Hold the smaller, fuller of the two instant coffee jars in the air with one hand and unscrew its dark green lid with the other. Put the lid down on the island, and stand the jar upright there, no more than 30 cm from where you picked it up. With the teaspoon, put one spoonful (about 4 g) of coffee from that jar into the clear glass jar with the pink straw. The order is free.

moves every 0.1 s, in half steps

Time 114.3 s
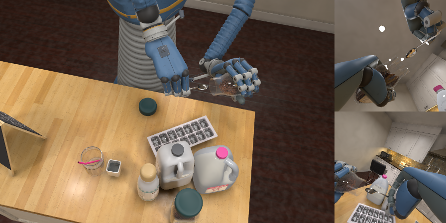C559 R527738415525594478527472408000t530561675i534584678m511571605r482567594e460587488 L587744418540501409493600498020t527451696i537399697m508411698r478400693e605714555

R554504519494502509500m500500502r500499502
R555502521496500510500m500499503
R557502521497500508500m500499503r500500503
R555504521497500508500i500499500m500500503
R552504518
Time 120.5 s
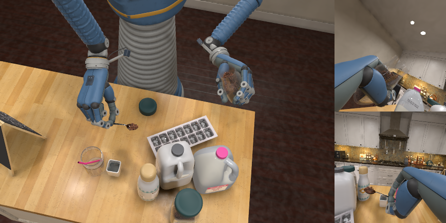C559 R457768394532584457456473414000t530562676i534584679m511570610r482566598e416620459 L579759424479525405416545530020t527451696i537399697m508411698r478400693e625716574

R401530474500530502500 L495510517509524536500e530492529
R402530477500530502500 L495510517509526536500
R409528476498528502500 L496510515509526536500
R417526477497524504500 L496510514509524534500
R424526478497520504500 L496510514507524531500
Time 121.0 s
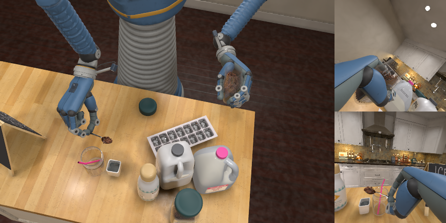C559 R435775388522584451440472425000t530562676i534584679m511570610r482566598e411628457 L576763427454520413415518549020t527451696i537399697m508411698r478400693e633715582

R434522480499514506500 L496510512508520528500
R444522485499508508500 L498508512506518523500
R455516487497504508500 L498504510505512517500
R467514491497502508500 L499502508504508511500
R477508492 L499500506503504505500
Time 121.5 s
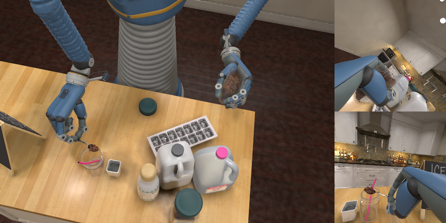C559 R424781383516584449437468429000t530562676i534584679m511570610r482566598e409633455 L575764429442514420419502559020t527451696i537399697m508411698r478400693e636715587

R485504496
R490502500500502502500
L501494504
Rm500501498r500501498
Rm500501496r500501497
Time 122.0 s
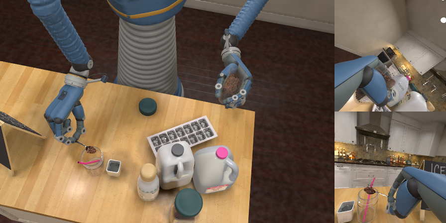C559 R422782383514584448437468429000t530562676i534584679m511571609r481566597e409635455 L575765429441514420420502559020t527451696i537399697m508411698r478400693e636715587

Rr500501497
Rm500500497r500501498
Rr500501498
hold
Rm500500499
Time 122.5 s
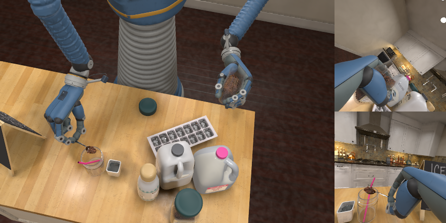C559 R422782383514584448437468429000t530562676i534584679m511571606r481568593e409635455 L575765429441514420420502559020t527451696i537399697m508411698r478400693e636715587

R500494502500500502500
R498494500497498504500
R499492496496498510500
R499488496497496518500
R503482494495496530500e567510488
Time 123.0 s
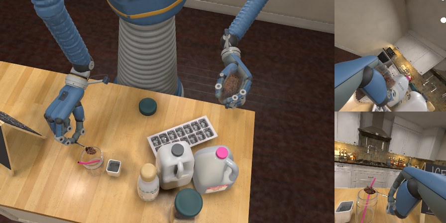C559 R421781381509585447441462429000t530562676i534584679m511571605r481568593e413635454 L575765429441514420420502559020t527451696i537399697m508411698r478400693e636715587

R504478499494496538500m500500501r500500501
R508478501493496541500m500500502r500499502
R508478503493496543500m500500503
R506478503493496545500m500500503r500499502
R506480501493496545500m500499503r500499502
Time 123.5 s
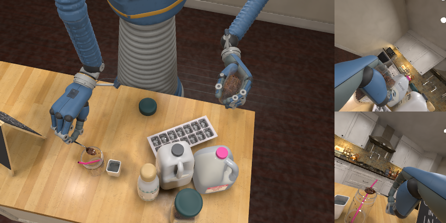C559 R421776381483581443460442429000t530562676i534584679m511571608r481566596e432637452 L575765429441514420420502559020t527451696i537399697m508411698r478400693e636715587

R506482501491494543500r500499502
R506482499490490541500m500500502r500500502
R506484499488486541500
R508484499488484541500
R508486499486484540500
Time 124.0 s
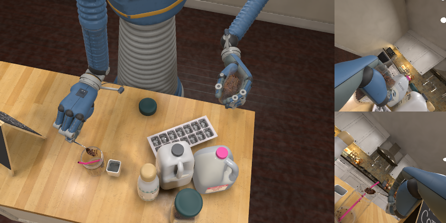C559 R421772379465567435488428432000t530562676i534584679m511570610r481566598e450645452 L575765429441514420420502559020t527451696i537399697m508411698r478400693e636715587

R508486499486484538500
R508488499484482538500
R506488499484480536500
R506490501483478534500
R504488499483476532500
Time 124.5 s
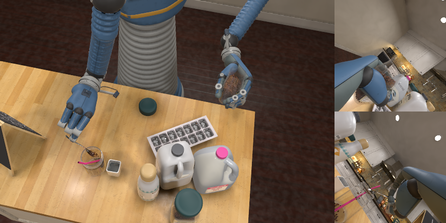C559 R423769377459548422520422441000t530562676i534584679m511570610r481566598e462658453 L575765429441514420420502559020t527451696i537399697m508411698r478400693e636715587

R506490499483478530500
R504490501486482522500
R504492501490488515500
R500494502495494507500
R499496504
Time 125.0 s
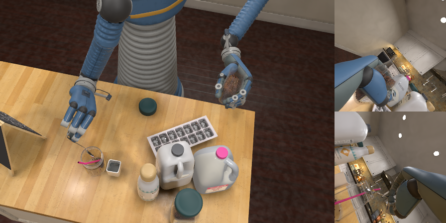C559 R423768376463536415537422450000t530562676i534584679m511570610r481566598e466669454 L575765429441514420420502559020t527451696i537399697m508411698r478400693e636715587

hold
Rm500500499
Rm500500497r500500498
Rm500500496r500501497
R497490504500502498500r500501496
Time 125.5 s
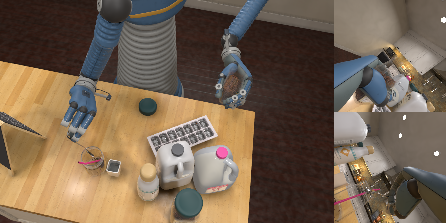C559 R423768376463536415537422450000t530562676i534584679m511570607r481567596e466669454 L575765429441514420420502559020t527451696i537399697m508411698r478400693e636715587

R495480505503502494500m500501498
R493464509506506487500m500501498
R488452514511508480500r500500499
R485448528514512474500
R485454544517514470500m500500501
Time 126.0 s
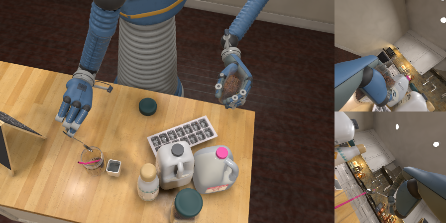C559 R421761380463548420523421443000t530562676i534584679m511571605r481567593e463656454 L575765429441514420420502560020t527451696i537399697m508411698r478400693e636715587

R490472565517516466500
R495490582518516464500r500500501
R497504597518516462500m500499501r500500502
R498510603520516463500m500499502
R496516605520518463500m500499502r500499502
